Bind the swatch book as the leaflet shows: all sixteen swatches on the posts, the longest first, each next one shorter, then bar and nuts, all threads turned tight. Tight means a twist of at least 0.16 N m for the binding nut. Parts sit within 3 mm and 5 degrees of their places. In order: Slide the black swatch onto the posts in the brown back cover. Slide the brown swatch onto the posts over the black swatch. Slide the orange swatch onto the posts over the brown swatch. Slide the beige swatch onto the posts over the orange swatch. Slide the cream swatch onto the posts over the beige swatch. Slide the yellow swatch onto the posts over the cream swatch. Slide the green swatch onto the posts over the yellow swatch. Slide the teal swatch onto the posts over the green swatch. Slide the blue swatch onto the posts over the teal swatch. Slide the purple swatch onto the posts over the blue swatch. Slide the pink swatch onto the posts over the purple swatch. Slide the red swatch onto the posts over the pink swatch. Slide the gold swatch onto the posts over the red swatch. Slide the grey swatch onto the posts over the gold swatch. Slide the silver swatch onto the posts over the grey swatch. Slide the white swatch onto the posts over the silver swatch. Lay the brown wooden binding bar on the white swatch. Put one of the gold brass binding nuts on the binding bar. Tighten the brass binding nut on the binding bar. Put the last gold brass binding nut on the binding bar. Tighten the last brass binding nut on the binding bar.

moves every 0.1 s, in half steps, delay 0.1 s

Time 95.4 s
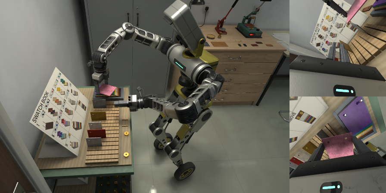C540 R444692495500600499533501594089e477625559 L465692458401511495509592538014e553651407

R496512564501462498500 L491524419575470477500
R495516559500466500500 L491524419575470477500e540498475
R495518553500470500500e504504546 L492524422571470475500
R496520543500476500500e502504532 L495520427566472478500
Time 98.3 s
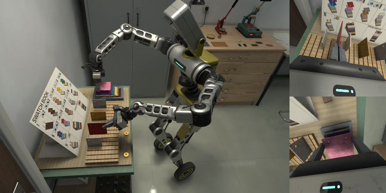C540 R434705515500600500491500600089e475633573 L456694422418557493491500600002e566644400

R500524500 L523444518485506506500e520472496
R500518500500500500521 L520462530476510509500e508482501
R500510500 L512486540467514510500e495500503
L505502548460516512500
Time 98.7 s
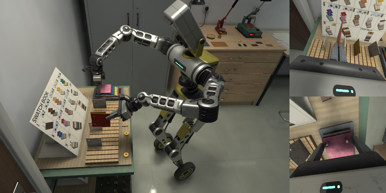C540 R434710515500600500491500600107e474635572 L461682426416554491496510599002e570637399

L501510555453518516500
R500498500 L497510560450520517500
R500480500 L494510563446522518500
R500460500500502500500 L493512565443522519500e454510525
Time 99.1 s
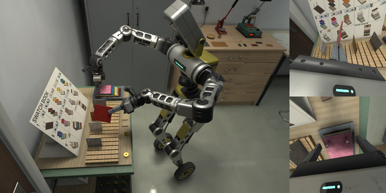C540 R434710515500600500491500600110e474635572 L462683438410541486506543590002e565641400

R501440496500504500500 L495510566443524519500
R504428489500506500500 L495510566441524518500
R508422469500516500500e510460478 L494510561441524518500
R514424452500528500500 L492510561445522520500
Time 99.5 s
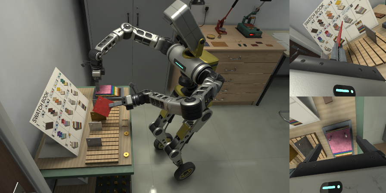C540 R435698514500600500494500600110e475631573 L460686452403522489511578562002e555643406

R520436433500538500500 L494508557447522518500
R523452423501546498500 L495508553450520517500e466498533
R524472415501550498500 L493506546455518515500e472500528
R525492413500550500500 L495504540463516511500e485516514
